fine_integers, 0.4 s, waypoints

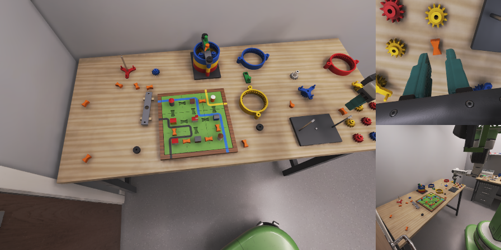R 499 -538 65, 0 1 -100, 11 99 1, 24. Base. Head -30 65. Camera 495 165 646, 37 -21 -91, -50 -87 0
49872,-53772,6513,1701,31335,109,2403,0,0,0,-5237,11349

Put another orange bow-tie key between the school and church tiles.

49807,-54126,2137,2598,31237,-65,2403,-10,22,-1,-5254,11331
